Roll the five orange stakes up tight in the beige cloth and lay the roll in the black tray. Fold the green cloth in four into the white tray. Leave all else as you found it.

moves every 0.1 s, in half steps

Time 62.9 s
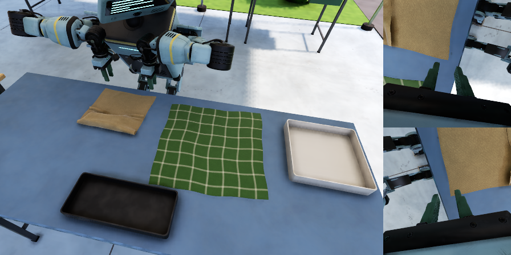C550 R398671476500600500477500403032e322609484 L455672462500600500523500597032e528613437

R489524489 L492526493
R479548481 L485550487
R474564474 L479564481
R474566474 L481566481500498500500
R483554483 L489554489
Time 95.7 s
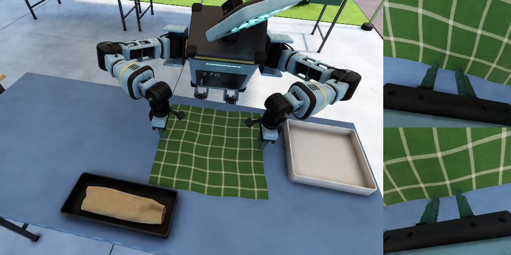C550 R472683396500600500487500401034e417624450 L573683383500600500513500599037e644627415

R496548500e496516500 L502550500
R498536500 L502536500
R500518500 L500518500
hold
L500504500500500500497
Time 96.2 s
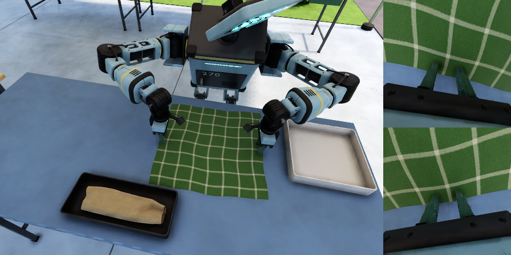C550 R472689396500600500487500401034e417627450 L573689383500600500513500599037e644630415

R500504500502500500503 L500504500
R500504500500500500503
R500504500500500500500
R500504502500500500497
hold
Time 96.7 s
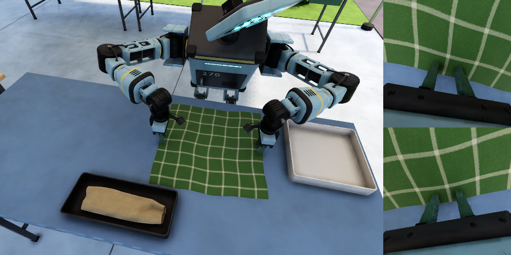C550 R472689396500600500487500401035e417627450 L573689383500600500513500599034e644630415

hold
L500504500500500500503
hold
hold
R498506500 L500504500502500500497
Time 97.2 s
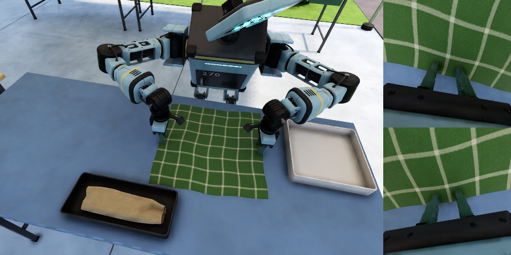C550 R472689396500600499487500401033e417627450 L573689383500600500513500599036e644630415

R498506500502500500503
R500508500
R500508500
hold
R500508500500500500500
L500504500500500498503
hold
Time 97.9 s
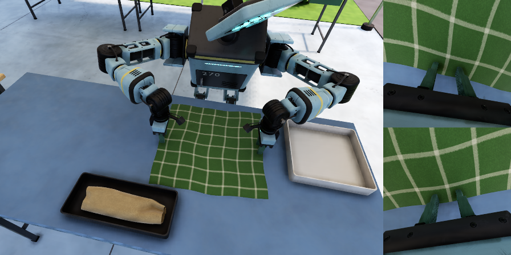C550 R472689396500600500487500401036e417627450 L573689383500600500513500599037e644630415

L498504500500500500500
L498504500500500500497
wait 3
L500506500
hold
L500506500502500500503
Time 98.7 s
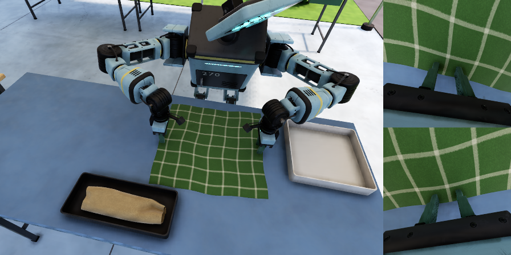C550 R472689396500600500487500401036e417627450 L573689384501600500513500599034e644630415

L500508498
L500508498500500500497
hold
L500508500
hold
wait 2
